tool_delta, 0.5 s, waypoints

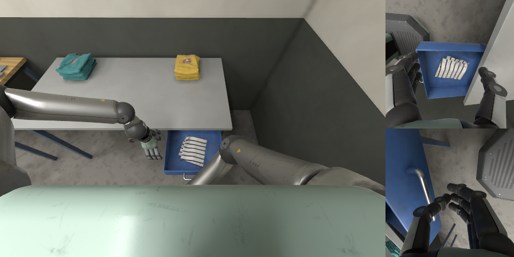R 12 891 110, 1 86 50, -2 50 -86, 0, tips 0 -6 144, 23 4 145, 0 8 147, -23 3 146. L -186 685 289, 11 98 14, 0 -14 99, 120, tips 0 70 145, 23 -68 146, 0 -68 147, -23 -68 147. Base. Head 0 60. Camera 1585, 0 87 50, 100 0 0

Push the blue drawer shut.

R500488507500500500501t500501500i500500500m500497499r500500500 L500500500500500500499t500499500i500501500m500500500r500501500 B500500500 E500499
